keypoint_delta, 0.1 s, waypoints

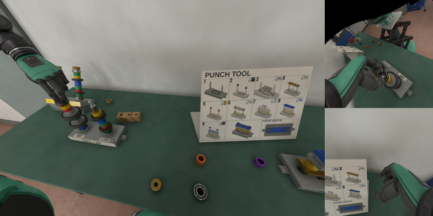R 607 202 313, -46 86 20, 39 -1 92, 28, tips 15 17 124, 15 77 125, 6 43 74, -10 40 66, -22 39 60. L -390 221 318, -2 100 1, -86 -2 51, 18, tips 15 -30 125, 24 -63 126, 6 -63 125, -10 -40 66, -21 -39 59. Base. Head 13 33. Camera 445, -3 67 74, 100 4 0

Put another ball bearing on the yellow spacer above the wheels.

R499500500499501496502501504t500500500i500500500m500500499r500501499l500500500 L500501500504501498496501503t500498500i500501500m500501500r500499500l501500500 B500500500
